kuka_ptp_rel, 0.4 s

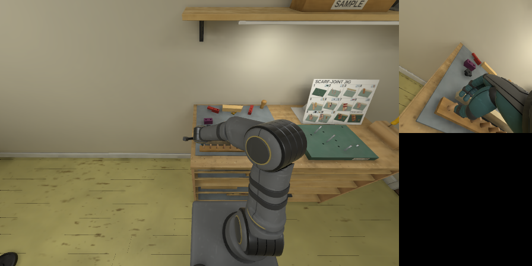R joints 2 20 30 120 -73 34 99, 478 136 943, 0 0 -100, 97 -26 0, 18, tips 13 24 105, 20 54 106, 5 55 105. Torso joints 573. Base. Head 0 49. Camera 18 159 1543, 66 0 -75, 0 -100 0

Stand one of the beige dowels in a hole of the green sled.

PTP_REL {A1 -0.49, A2 0.50, A3 -0.63, A4 0.47, A5 -1.49, A6 -0.05, A7 1.98}
GRIP(17.8)
